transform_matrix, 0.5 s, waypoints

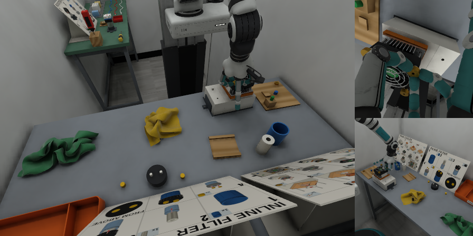R 500 80 148, -21 20 -96, -59 -80 -4, 15, tips 0 -16 131, 110 -36 132, 10 11 133, -8 13 132, -111 -36 131. Base. Camera 979 -234 578, -64 9 -76, 20 98 -6
matrix: 0.778 -0.592 -0.209 0.500 -0.557 -0.805 0.204 0.080 -0.290 -0.042 -0.956 0.148; gripper: 0.015; thumb: 0.000 -0.016 0.131; index: 0.110 -0.036 0.132; middle: 0.010 0.011 0.133; ring: -0.008 0.013 0.132; little: -0.111 -0.036 0.131
base: 0.000 0.000 0.000

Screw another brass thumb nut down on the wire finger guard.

matrix: 0.322 -0.924 -0.208 0.500 -0.909 -0.363 0.206 0.081 -0.266 0.123 -0.956 0.148; gripper: 0.000; thumb: 0.000 -0.004 0.121; index: 0.098 -0.032 0.140; middle: 0.003 0.000 0.122; ring: -0.003 0.002 0.123; little: -0.099 -0.032 0.140
